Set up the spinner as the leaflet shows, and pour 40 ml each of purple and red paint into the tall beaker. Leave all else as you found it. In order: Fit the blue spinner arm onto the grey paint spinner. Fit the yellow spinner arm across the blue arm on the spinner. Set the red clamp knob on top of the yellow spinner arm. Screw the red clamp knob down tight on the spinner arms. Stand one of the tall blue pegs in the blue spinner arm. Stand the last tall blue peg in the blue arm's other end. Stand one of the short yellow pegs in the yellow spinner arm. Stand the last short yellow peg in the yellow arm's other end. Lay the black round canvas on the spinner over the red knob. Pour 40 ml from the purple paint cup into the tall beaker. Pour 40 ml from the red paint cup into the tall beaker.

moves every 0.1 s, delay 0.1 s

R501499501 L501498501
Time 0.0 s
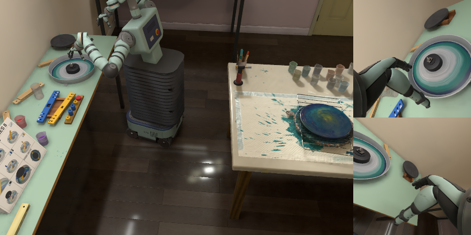C545 R365786774500600500406500535081t513490603i518589604m503590605e389727839 L331801692500600500594500465081t513510603i518411604m503411605e400783633

Re496505501
Re490513502
Re487517502
Re490514501
L502498500
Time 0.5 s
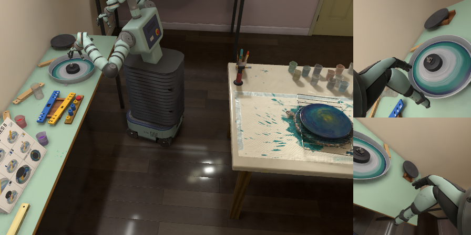C545 R364786774500600500406500535081t513490603i518589604m503590605e386732840 L331801692501600500594499465081t513510603i518411604m503411605e399783633

hold
hold
R502498500
hold
B502503506
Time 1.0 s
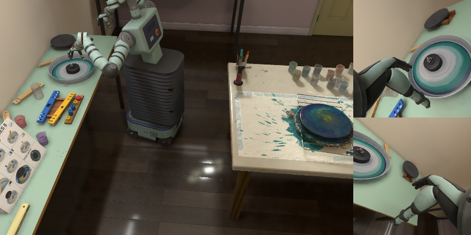C545 R365786773500600500406500535081t513490603i518589604m503590605e385733839 L331801692500600500594499465081t513510603i518411604m503411605e400784633

B507511521
B514521538
B518528551
B519531555
B517528549
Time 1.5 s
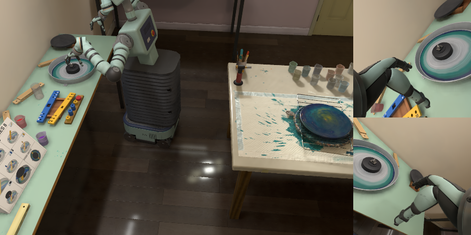C545 R354786756500600500403500522081t513490603i518589604m503590605e369733826 L331801671501600500597499477081t513510603i518411604m503411605e405783622

B513520537
B506510518
hold
hold
hold
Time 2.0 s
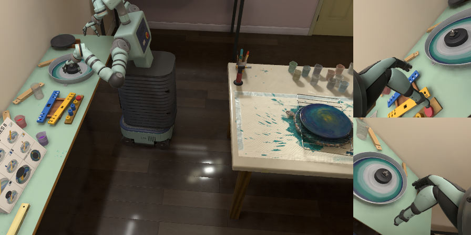C545 R348785742500600500401500514081t513490603i518589604m503590605e354733811 L333801655500600500599500486081t513510603i518411604m503411605e412783611

hold
hold
hold
hold
hold
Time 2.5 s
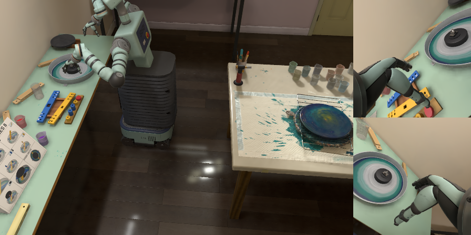C545 R348786741500600500401500514081t513490603i518589604m503590605e354733810 L333801655501600500599499486081t513510603i518411604m503411605e412784612

hold
hold
R501495500e505492500 L501495500e500495499
R503488500500500501500e512478501 L502488500500500501500e503485499
R504481501e517469501 L504480501e505475499
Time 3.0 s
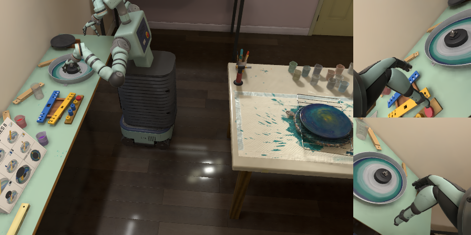C545 R348784742500600500401500514081t513490603i518589604m503590605e355731811 L332800655500600500599500486081t513510603i518411604m503411605e412783612

R504476501e519466501 L504475501e503470498
R502473501e518467501 L502473501e500470498
R500475501e515470501 L501475501e500472499
R500480501e511475500 L500479501e501474499
R501481501e509477499 L500481501e502476499
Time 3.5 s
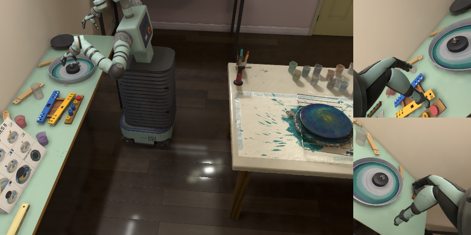C545 R349771742499600500401499514081t513490603i518589604m503590605e365713811 L334787655500600500599500486081t513510603i518411604m503411605e414768611

R501480501e509476499 L501479501e502476499
R501478501e510475499 L502477501e501474499
R501479501e509476499 L501479501e501474499
R500480502e509476499 L501480501e501475499
R500480501e509476499 L500479501e501475499
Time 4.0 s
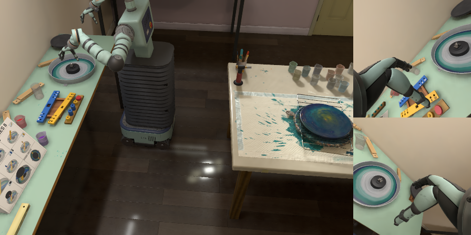C545 R349761742500600500401499514081t513490603i518589604m503590605e370699811 L333776655500600500599500486081t513510603i518411604m503411605e415754610

R500481501e508478498 L500480501e500477499
R500482501e507478498 L500482501e500479499
R500486501e505479497 L501486502e500479499
R500493501e503486497 L501492501
R501498501500500499500e502495498 L501497501500500499500
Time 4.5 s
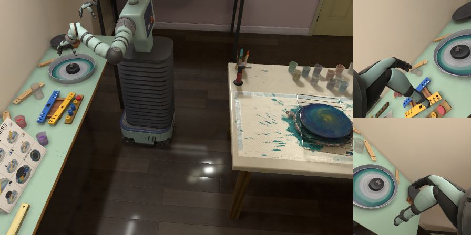C545 R348752742499600500401499514081t513490603i518589604m503590605e375687810 L333768655500600500599500486081t513510603i518411604m503410605e415741610

L500499501
hold
hold
hold
Le497512499
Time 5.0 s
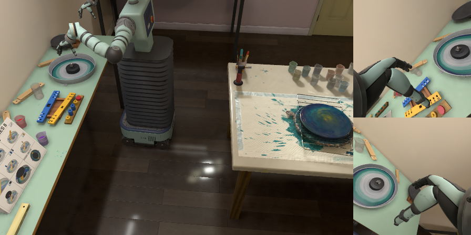C545 R348752742501600500401501514081t513490603i518589604m503590605e375685810 L332768655501600500599499486081t513510603i518411604m503411605e414739610

R502498501 Le492528499
Le487537501
Le478554504
Le467573509
Le469557513
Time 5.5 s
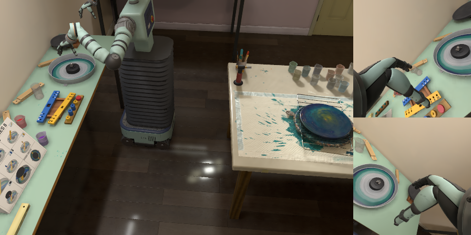C545 R348752742501600500401500514081t513490603i518589604m503590605e375685810 L333768655501600500599499486081t513510603i518411604m503411605e411751610

L501498502e473543516
Le474539518
Le474534520
Le475529521
Le477524521
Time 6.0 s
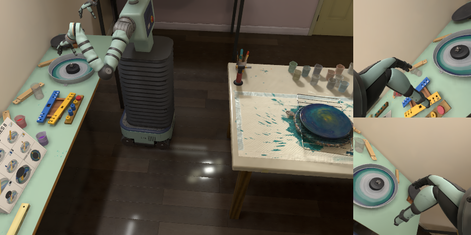C545 R348752742501600500401500514081t513490603i518589604m503590605e375685810 L333768655501600500599500486081t513510603i518411604m503411605e395776619

Le481519519
Le487511512
hold
hold
hold
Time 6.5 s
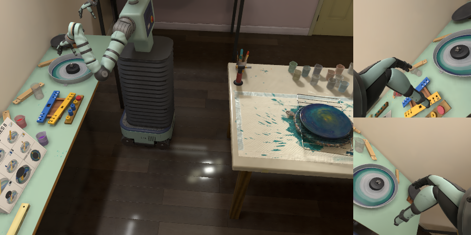C545 R348752742501600500401501514081t513490603i518589604m503590605e375685810 L333768655501600500599499486081t513510603i518411604m503411605e387785627

hold
R497506509500503501500 L495505494t500497501i500503501m500503500
R493515518500507501500 L488512487t500492501i500509501m500509500e497517514
R488525527500511500500 L480519480500499501500t500488501i500511501m500512500e495522520
R484531534500514500500 L474525474t500488500i500512500m500512500e492526527
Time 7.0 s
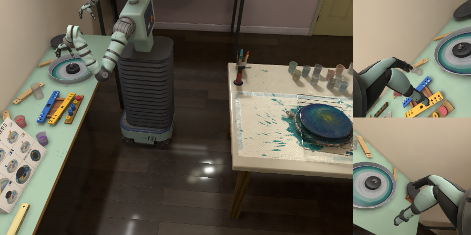C545 R346757747500600500402500521081t513490603i518589604m503590605e374687812 L329772651500600500599500486076t513505605i518417606m504416605e386788630

R482534537500515500500 L472529471499498500500t500489500i500510500m500511500e487524532
R483534538500516500500 L472529471t500491500i500506500m500504500e484519533
R484535537500516501500 L473529471t500498500i500501500e484513528
R484534537500515501500 L473529471499498501500t500493500i500503500m500502500e488507519
R483534537500515500500 L473529471t501481497i500512499m500508499e487503515
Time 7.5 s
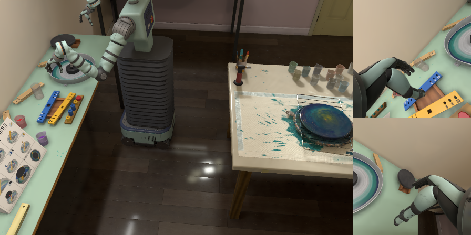C545 R335777767500600500413500548081t513490603i518589604m503590605e368696819 L313788635501600501599499488053t513492605i518428606m504426605e380799645

R483534537500516500500 L472528470t500497500i500502500m500501500
R483534537500516501500 L473528471498498501500t500505500i500498500m500501500
R483534537500515501500 L475528472m500498500
R483534536500515501500 L479529477
R484532534500514501500 L485529483
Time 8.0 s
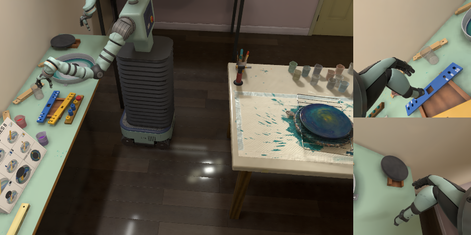C545 R325797787500600499430500572081t513490603i518589604m503590605e363709827 L298805619501600501600499490048t513490604i518430605m504430605e373797649

R491520523500509500500 L491530489
R497508510500504500500 L496531495499499501500
L500531498
L502529499
L501518500
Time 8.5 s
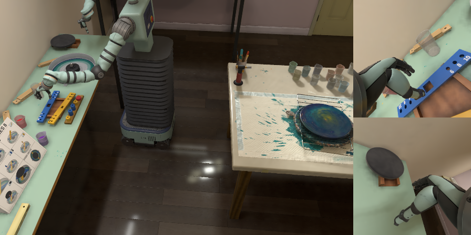C545 R321805795500600499440500580081t513490603i518589604m503590605e361717830 L294824615500600500600500491050t513492604i518430605m504429605e375798648

R501498501 L501506501
L501500501
hold
hold
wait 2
L502497501
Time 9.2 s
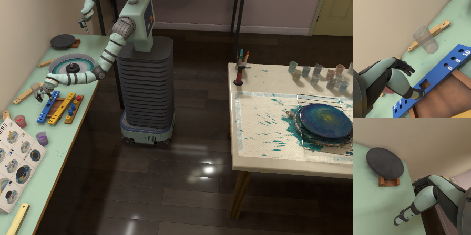C545 R321805795500600499439500580081t513490603i518589604m503590605e361717830 L294827614500600500600500491050t513492604i518430605m504429605e376799649

R502498501 L502496502
L502496502
hold
hold
R501498501 L502506501
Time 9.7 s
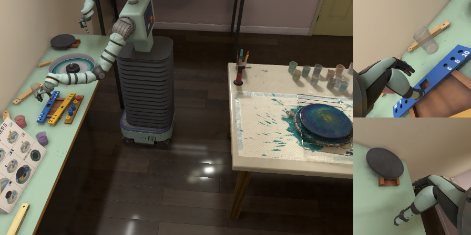C545 R321805795500600499439500580081t513490603i518589604m503590605e361716830 L294827615500600500600500491050t513492604i518430605m504429605e376800649

L502514501
L502519500
L502520500t500496500i500502500m500502500
L502514501t500494500i500505500m500505500
L501508501
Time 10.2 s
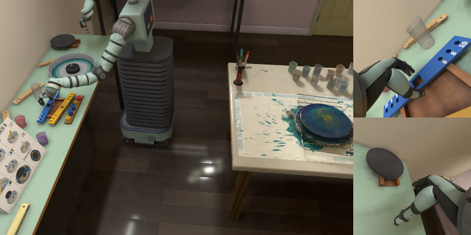C545 R321804795500600499439500579081t513490603i518589604m503590605e361716830 L295836615500600500600500491048t513490604i518430605m504430605e378801650

L501502501t500495500i500505500m500505500
Lt500496500i500505500m500504500
Lt500496500i500505500m500504500
Lt500501500i500501500m500504500
Lt500496499i500503499m500501500
Lt501485497i500510498m500503499
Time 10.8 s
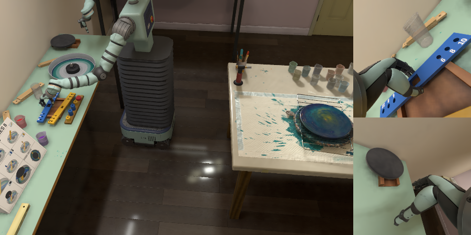C545 R321804795500600499439500580081t513490603i518589604m503590605e361716830 L295838615500600500600500491037t513486605i518437606m504437605e378801650

Lt502475493i500516496m500506498
Lt502473492i499517496m500508498
L501496501t502473492i499518495m500509498
L501491501i499519495
L501479501e495497502
L501467501
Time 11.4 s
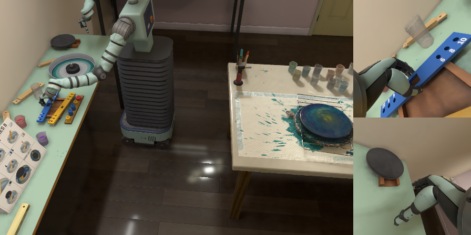C545 R321804795500600500439500580081t513490603i518589604m503590605e361716830 L295836615500600500600500491033t513483604i518438605m503438605e378801650

L501458501
L502454502
L502457506
L503462512
L504472524
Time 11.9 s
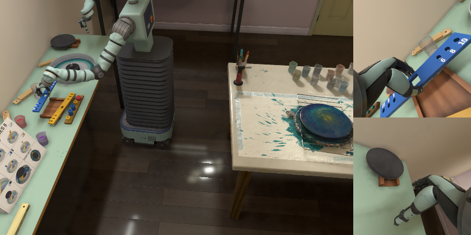C545 R321804795500600500439500580081t513490603i518589604m503590605e361716830 L295815616500600500600500491033t512484604i518439605m503438605e375798649

L505482536e498510518
L507491546e501516525
L507496553e505518528
L508499556e506517529
L508500556e506515530
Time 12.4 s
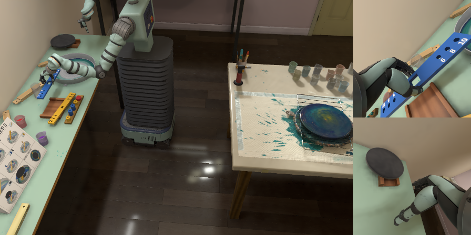C545 R321804795500600500439500580081t513490603i518589604m503590605e361716830 L298809639500600499600500491033t512484604i518439605m503438605e375804658

L508500556e505514531
L508500556e505512532
L508500557e508510524
L508499557e510507507
L508499556e508505502
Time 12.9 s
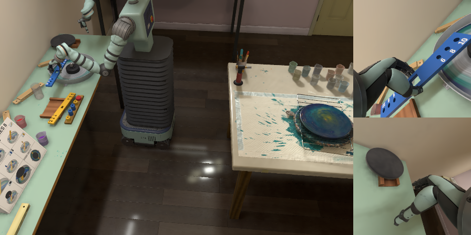C545 R321804795500600499439500580081t513490603i518589604m503590605e361716830 L302809669500600499600500491033t512484604i518439605m503438605e379811674

L508500555501500500500e505503503
L508500556e501501503
L508500556e498500505
L508500556e494498507
L508501555e491496506
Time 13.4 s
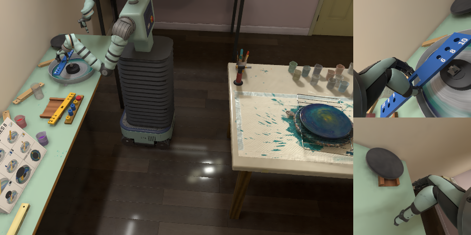C545 R321804795500600499439500580081t513490603i518589604m503590605e361716830 L305810699500600499600500492033t512484604i518439605m503438605e381813676

L507504546e492496504
L506509535e496499505
L504517519t504473492i499518495m500509497
L502521507
L501519501
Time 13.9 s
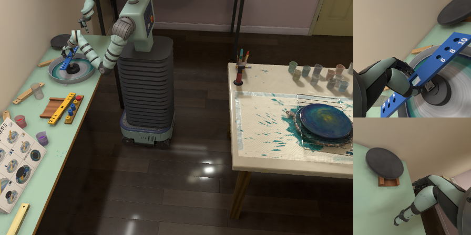C545 R321805795500600499439500580081t513490603i518589604m503590605e361716830 L308817718500600500600500492033t513484604i517439605m503438605e380813678

L501514500
L501509500
L501504500
L501501500
hold
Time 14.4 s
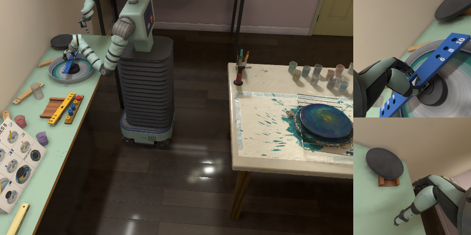C545 R321804795500600499439500580081t513490603i518589604m503590605e361716830 L308823718500600500600500491033t514484604i517438605m503438605e383813675

hold
Lt501473492
L501498500
L501503499500502500500
L501509499501504499500
L501512500
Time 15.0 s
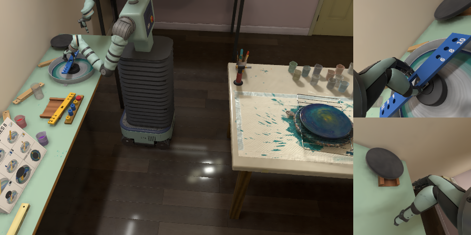C545 R321804795500600499439500580081t513490603i518589604m503590605e361716830 L308825718500600500600500490033t513484604i517438605m503438605e383813674

L501512500
L501510500
L501507500
L501505500
L501504500
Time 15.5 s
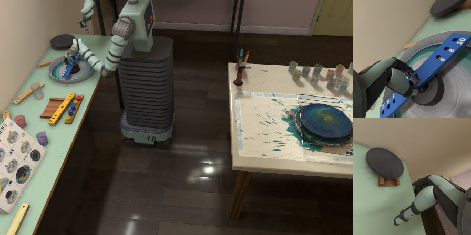C545 R321804795500600499439500580081t513490603i518589604m503590605e361716830 L308831718501600501599499488033t513484604i517438605m503438605e385814671

L501502500
hold
hold
hold
hold
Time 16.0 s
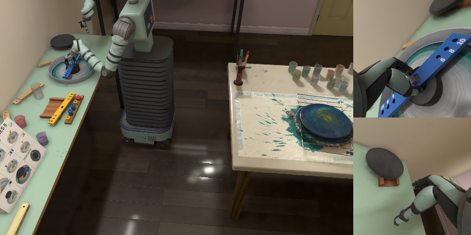C545 R321804795500600499439500580081t513490603i518589604m503590605e361716830 L308833718501600501599499488033t513484604i517438605m503438605e385814671

hold
L501498499
hold
Lt500473492
hold
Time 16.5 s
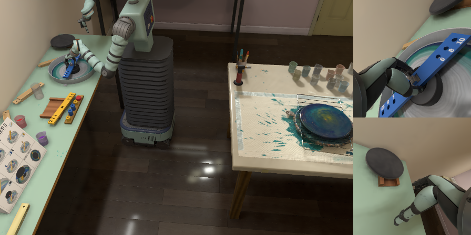C545 R321804795500600499439500580081t513490603i518589604m503590605e361716830 L308833718501600501599499488033t513484604i517438605m503438605e385814671

hold
L500499499t500486497i500509498m500504499
Lt501500500i500501500m500501500
L501498499t500501500i500499500m500499500
Lt500501500i500498500m500498500
Lt500501500i500498500m500497500
Lt500502500i500497500m500497500
Lt499509500i500492500m500492500
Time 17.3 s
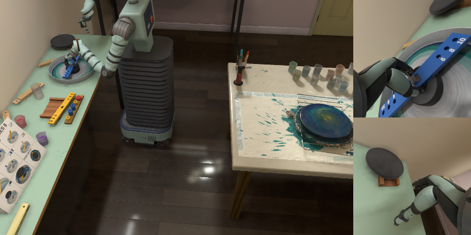C545 R321804795500600499439500580081t513490603i518589604m503590605e361716830 L308833717501600501599499488038t514486605i517436605m503436605e385814671

Lt499507500
hold
hold
L501489500
L501473500
